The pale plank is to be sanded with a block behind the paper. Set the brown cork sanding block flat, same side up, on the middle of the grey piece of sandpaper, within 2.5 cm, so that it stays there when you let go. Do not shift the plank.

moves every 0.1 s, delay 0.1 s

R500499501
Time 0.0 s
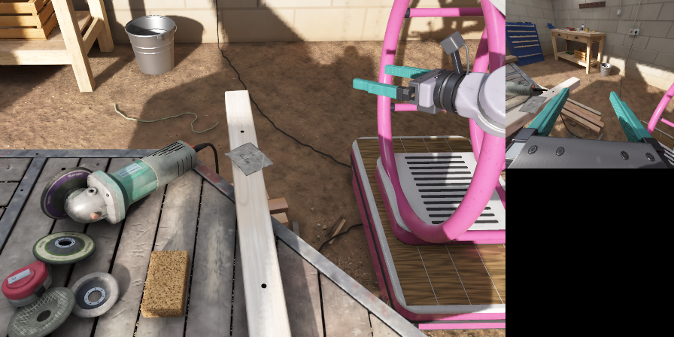C542 R553609434439526575578504562080e668543351

R494499497500497499500
R484500490501494497500
R474501484502490495500
R467501480503486493500
R465501478503483492500
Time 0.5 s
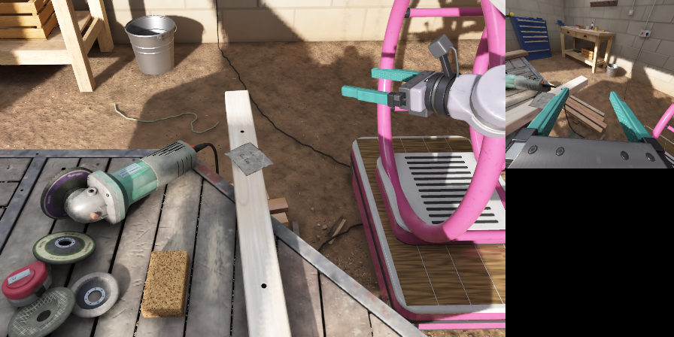C542 R543609427431529567569497573080e665545350

R466502478503482492500
R468501479503482492500
R471501480503482492500
R472502480503482492500
R473502481503483492500
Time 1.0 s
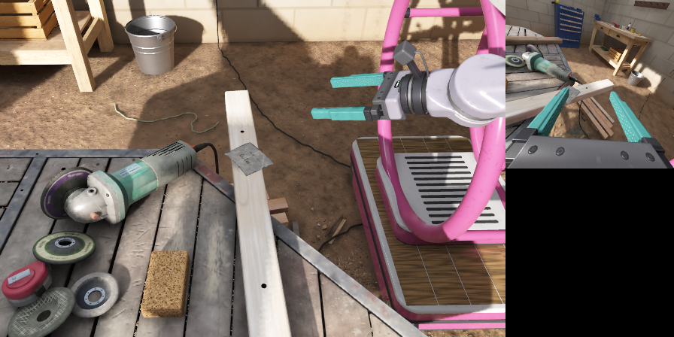C542 R527610417419536546544484589080e660548350

R474502482503483492500
R476502482503482492500
R477502482503482492500e479509499
R477502483503483492500e475506498
R477502483502483492500e473507499
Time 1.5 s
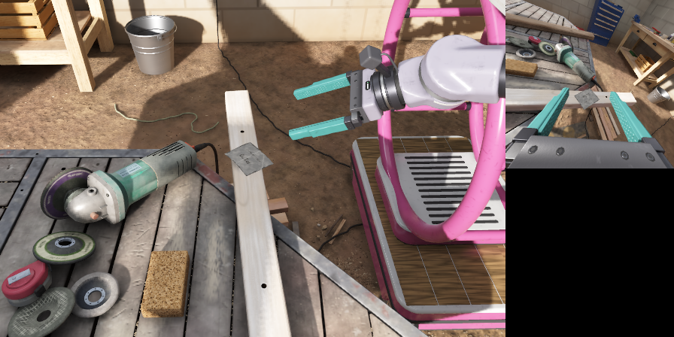C542 R512612406414548520507473596080e649554349

R478503483502482491500
R478503482503482491500
R479503483503483492500
R480504483503483492500
R480504483503482492500
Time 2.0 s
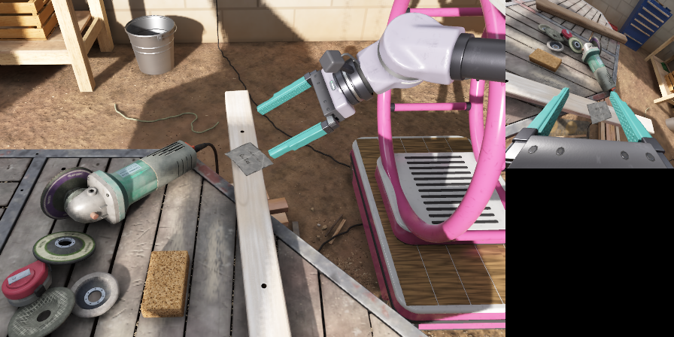C542 R500615396421561497473469591080e632555349

R480503483503482492500
R480504483503483492500
R481504483502483492500
R481504484502483492500
R481504483503483492500
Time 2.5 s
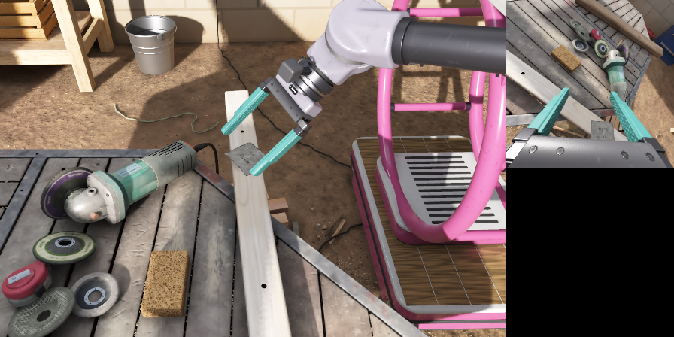C542 R489618386435572477441470575080e611551351

R481505483503482492500e462494511
R481506483503482492500e462496512
R481507483503483491500e462495514
R481507482503483492500
R481507483503483492500
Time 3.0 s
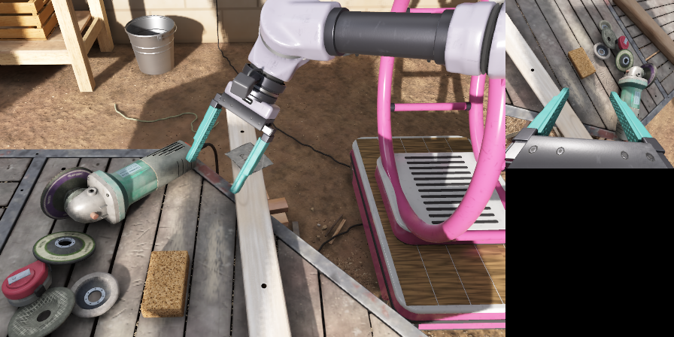C542 R479622378454582466418477553080e595549356

R481509482503483492500
R481510481503483492500
R481513480503483492500
R480515480503483492500
R480519479503483492500
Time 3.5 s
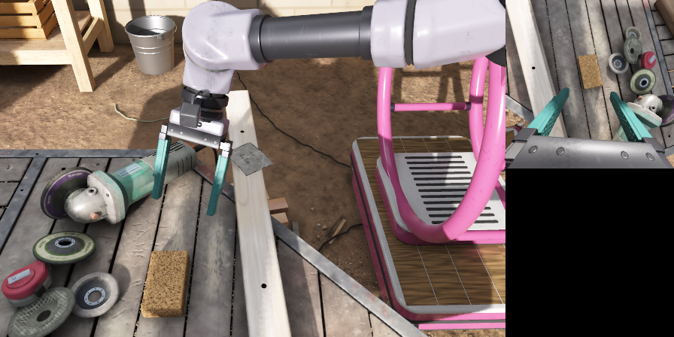C542 R468630366482590461403490520080e571549371

R482524478503483492500
R486527478502486494500
R491527481501491496500
R496522485500495498500
R499515491
